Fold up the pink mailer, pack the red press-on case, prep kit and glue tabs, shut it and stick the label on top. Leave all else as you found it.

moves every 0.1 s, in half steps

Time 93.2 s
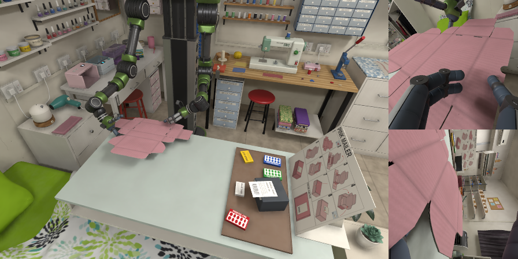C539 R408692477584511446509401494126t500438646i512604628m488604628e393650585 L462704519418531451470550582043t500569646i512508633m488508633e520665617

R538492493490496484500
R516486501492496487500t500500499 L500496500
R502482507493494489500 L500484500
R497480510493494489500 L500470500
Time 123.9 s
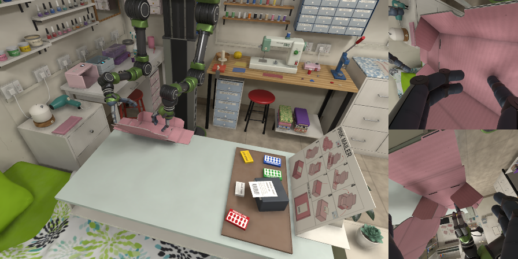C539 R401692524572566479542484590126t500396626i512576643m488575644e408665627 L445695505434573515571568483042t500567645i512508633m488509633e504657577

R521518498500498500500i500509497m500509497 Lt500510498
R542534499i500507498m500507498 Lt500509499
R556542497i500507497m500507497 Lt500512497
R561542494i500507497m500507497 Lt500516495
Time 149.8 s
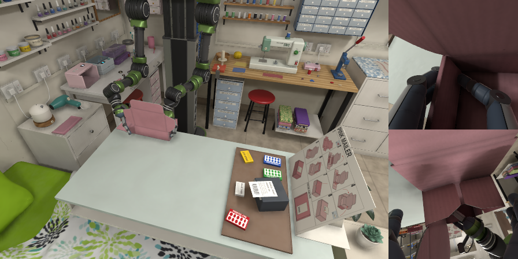C539 R417697509575566489527484595126t500409636i512591636m488592635e405663615 L469704488522564427413546515004t500514641i512492647m488495643e514664602

R458466514t500528511i500479509m500476511
Rt500499500i500502498m500499501
Rt500490495i500506497m500507497 Lt500492499i500533477m500514492
hold
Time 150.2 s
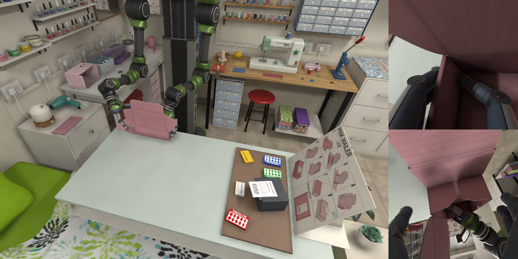C539 R412693511575566490527484595126t500417640i512586639m488583640e404663614 L469704488522564427413546515004t500514641i512492647m488495643e514664602

Ri500502499
Rt500498499
hold
Li500533476m500513491
R499498502
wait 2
R478496522519514474500t500508505i500492505m500492505
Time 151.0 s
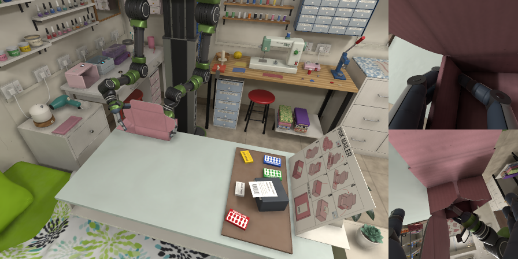C539 R412693511575566490527484595126t500411637i512588638m488587638e404663614 L469704488522565427413546515004t500515642i512492647m488495643e514664602

R459494544536530446500t500512508i500489508m500488508 Li500534475
R443492560551540426500t500511507i500489507
R441494565553544420500t500511505i500489505m500489505
R442494563552542422500t500512502i500487503m500487502
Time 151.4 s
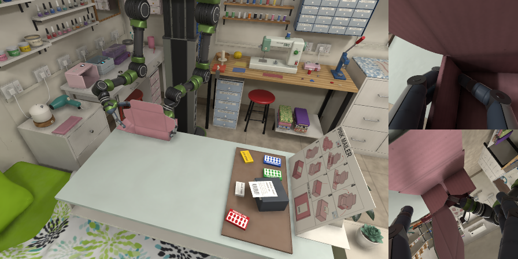C539 R404692519591538486533451581126t500423644i512576645m488576646e401663617 L469704488522565427413546515004t500515642i512492647m488495643e514664602

R445494562551540424500t500511501i500489502m500488501
R448496559549538425500t500512500i500487501m500488500
R450500558548538429500t500512500i500488500m500488500
R453506554543536430500t500512500i500489500m500488500
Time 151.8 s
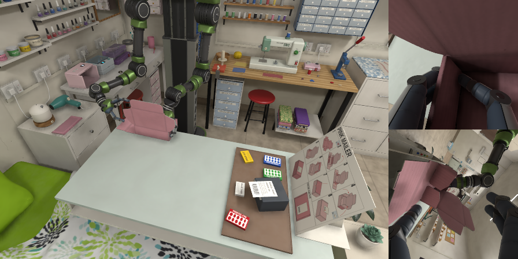C539 R394690529595502469519418554105t500439646i512561647m488560647e400664621 L469704488522565427413546515004t500515642i512492647m488495643e514664602

R455510549541534429500t500512500i500489500m500488500 Li500535474
R459518544540532429500t500512500i500489500m500488500
R461526538538530428500t500512500i500489500m500488500
R464536533534528427500t500512500i500489500m500488500
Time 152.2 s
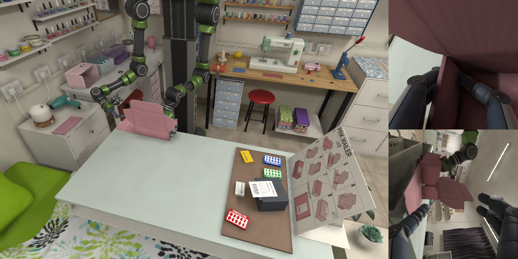C539 R386692536581474448489405530077t500453646i512548647m488546647e401664625 L469704488522565427413546515004t500515642i512492647m488495643e514664601

R468542528530528426500t500512500i500488500m500488500
R476548522529528423500t500505500i500488500m500495500
R482552517529526423500t500505500i500495500m500495500
R489554513527526422500t500503500i500495500m500497500 Li500535473
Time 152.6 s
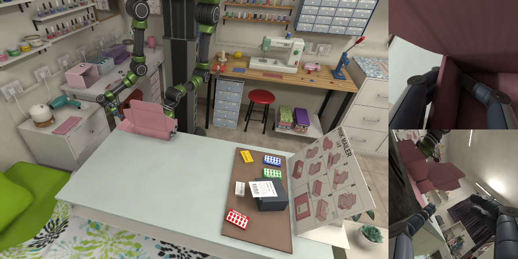C539 R381700539554454429451415518056t500463646i512536647m488536647e401664626 L469704488522565427413546515004t500515642i512492647m488495643e514664601

R497554510525524422500t500508499i500496499m500494499
R504552508525524422500t500502500i500498500m500498500
R511550506524522419500i500499500
R516544503522522419500
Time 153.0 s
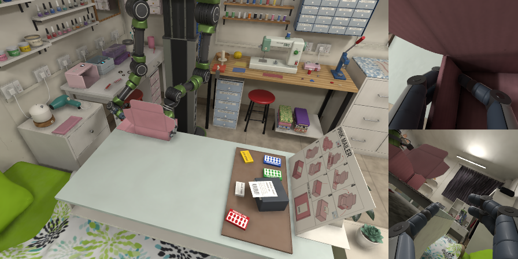C539 R380709540519448416419443517049t500467645i512533647m488533646e401664626 L469704488522565427413546515004t500515642i512492647m488496643e514664601

R521540500522522419500
R525534500521522421500
R528528498519522420500
R528520498517520419500
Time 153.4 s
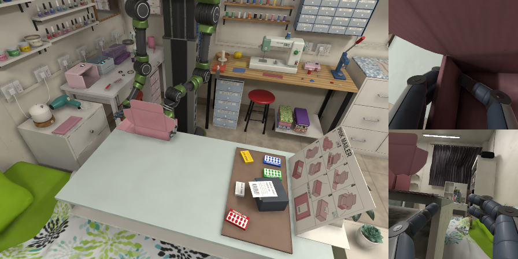C539 R383715540484459410404484524050t500466646i512533647m488533647e408665631 L469704488522565427413546515004t500515642i512492647m488496643e514664601

R528516498515520421500
R528510496514518423500
R527506496514516429500
R519502500509510451500
